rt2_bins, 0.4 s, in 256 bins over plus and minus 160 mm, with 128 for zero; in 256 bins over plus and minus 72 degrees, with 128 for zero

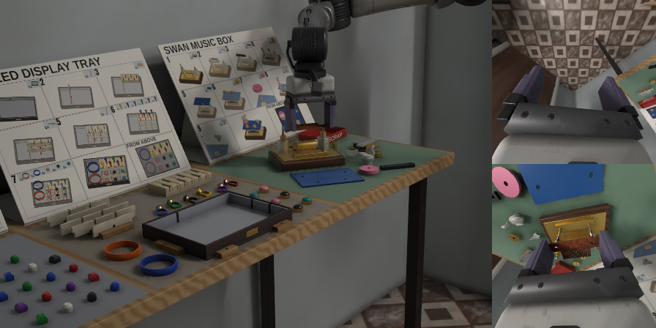R 452 -627 101, 0 0 -100, 37 -93 0, 77. L 497 -47 232, 0 0 -100, 0 -100 0, 94. Base. Camera 1998 -544 479, -95 -14 -29, -14 99 -3

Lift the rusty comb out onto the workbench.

0 107 167 130 128 128 109 74 128 128 128 128 128 128 0 128 128 128
